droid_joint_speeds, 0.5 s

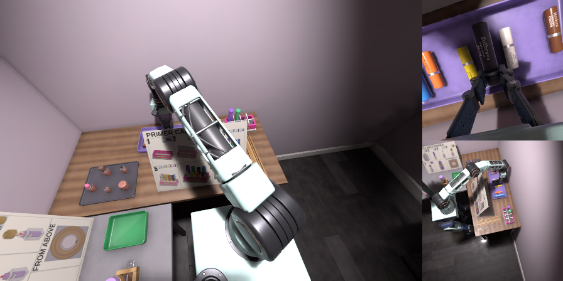R joints -27 68 -9 54 13 65 20, 607 263 55, -12 2 -99, 6 100 2, 26. Torso joints 408. Base. Head -10 54. Camera -8 122 735, 58 -10 -81, -18 -98 0

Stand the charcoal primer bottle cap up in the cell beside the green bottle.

[0.02, -0.53, -0.02, 0.33, -0.05, 0.20, -0.04, 1.00, 0.000, 0.000, 0.000, 0.000, 0.00, 0.00]
